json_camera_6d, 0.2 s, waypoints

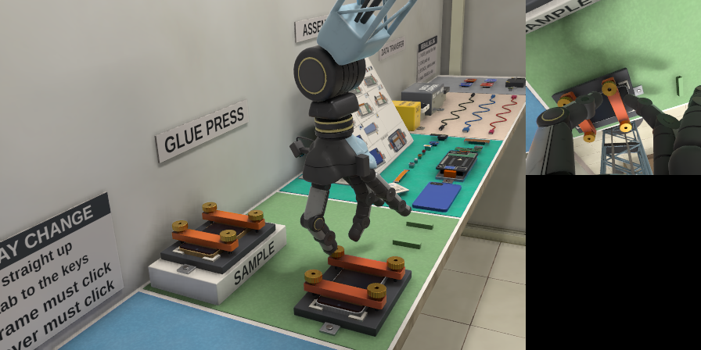R 133 100 919, 12 93 35, 79 -30 53, 34, tips 0 -30 176, 30 124 158, 0 27 178, -30 122 159. Base. Camera 1334, -7 -94 -34
{"arm": {"position": [0.133, 0.100, 0.919], "rotation": [-0.596, -0.212, 0.775, 0.794, -0.300, 0.529], "gripper": 0.034, "thumb": [0.000, -0.030, 0.176], "index": [0.030, 0.124, 0.158], "middle": [0.000, 0.027, 0.178], "ring": [-0.030, 0.122, 0.159]}, "base": [0.000, 0.000, 0.000]}

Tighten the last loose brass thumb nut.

{"arm": {"position": [0.153, 0.102, 0.909], "rotation": [-0.975, 0.017, 0.221, 0.202, -0.345, 0.917], "gripper": 0.034, "thumb": [0.000, -0.030, 0.176], "index": [0.030, 0.125, 0.157], "middle": [0.000, 0.028, 0.178], "ring": [-0.030, 0.125, 0.156]}, "base": [0.000, 0.000, 0.001]}
